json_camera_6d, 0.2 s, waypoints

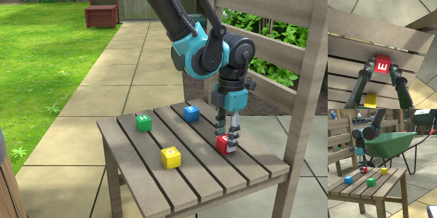R 170 87 831, 2 89 45, 41 41 -82, 39. Camera 920, -2 -89 -45
{"arm": {"position": [0.170, 0.087, 0.831], "rotation": [0.912, -0.201, 0.359, 0.411, 0.407, -0.816], "gripper": 0.039}}

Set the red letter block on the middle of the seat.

{"arm": {"position": [0.170, 0.087, 0.831], "rotation": [0.912, -0.197, 0.361, 0.411, 0.408, -0.815], "gripper": 0.000}}
